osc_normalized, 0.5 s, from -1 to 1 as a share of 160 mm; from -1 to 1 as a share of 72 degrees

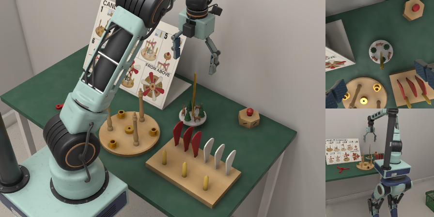R 563 36 252, 1 0 -100, 3 -100 0, 128. Base. Camera -363 -606 1061, 57 48 -67, 64 -77 0

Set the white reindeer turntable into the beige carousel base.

[0.008, -0.016, -0.325, 0.003, 0.000, -0.001, 0.33, 0.000, 0.000, 0.000]
